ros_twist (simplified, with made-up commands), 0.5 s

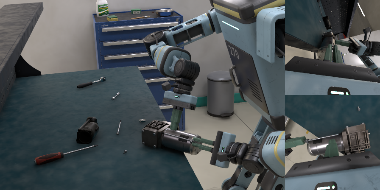R 373 83 86, 32 30 -90, 71 -70 2, 0. L 318 182 66, 70 -71 1, -34 -33 88, 7. Base. Camera 655 1385 697, -13 -93 -34, -99 15 -5

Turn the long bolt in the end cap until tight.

right_twist: {linear: {x: 0.000, y: 0.000, z: 0.000}, angular: {x: 0.00, y: 0.00, z: 0.00}}
right_gripper: {position: 0.000}
left_twist: {linear: {x: -0.003, y: -0.003, z: 0.004}, angular: {x: 0.92, y: -0.92, z: 0.01}}
left_gripper: {position: 0.000}
cmd_vel: {linear: {x: 0.000, y: 0.000}, angular: {z: 0.000}}
